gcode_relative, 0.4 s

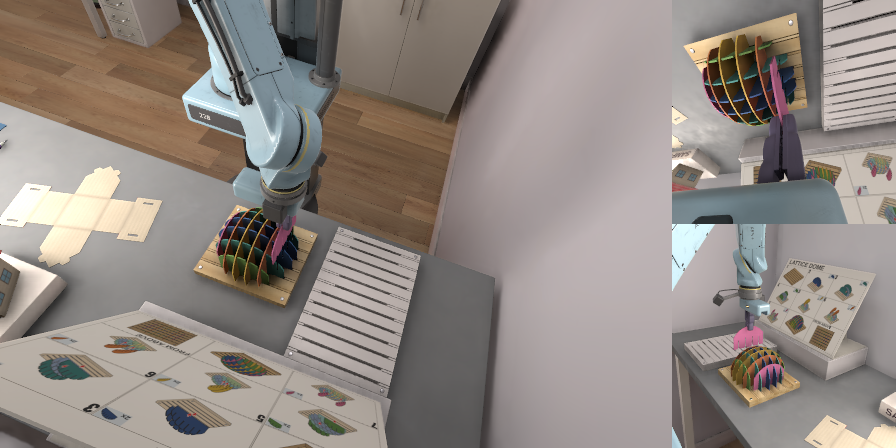R 471 303 943, 0 0 -100, 0 100 0, 1. Camera 779 448 1447, -56 -10 -82, -33 94 11

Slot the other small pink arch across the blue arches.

G91 G1 X0.5 Y0.6 Z-36.1 A0.0 B0.0 C0.0 S0.0
